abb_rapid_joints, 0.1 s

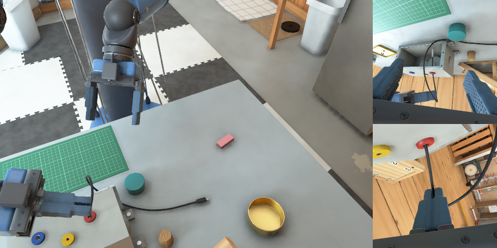R joints 36 35 37 74 -88 -98, 626 -347 177, 52 81 -27, -80 57 17, 3. L joints -51 8 93 -6 -54 9, 450 -211 156, 52 -50 -69, 70 72 0, 94. Torso joints 722. Camera 900 -333 616, -54 39 -74, 59 81 -1
T_ROB_R: MoveAbsJ [35.9,35.2,37.1,73.9,-88.1,-97.6], vmax, fine, tool0;
T_ROB_R: g_MoveTo 3.3;
T_ROB_L: MoveAbsJ [-51.1,7.5,92.7,-6.3,-54.2,8.6], vmax, fine, tool0;
T_ROB_L: g_MoveTo 94.0;
Set_torso [721.9];

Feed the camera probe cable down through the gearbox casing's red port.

T_ROB_R: MoveAbsJ [35.5,33.8,40.4,71.2,-87.4,-96.5], vmax, fine, tool0;
T_ROB_R: g_MoveTo 0.0;
T_ROB_L: MoveAbsJ [-51.1,7.5,92.7,-6.2,-54.2,8.5], vmax, fine, tool0;
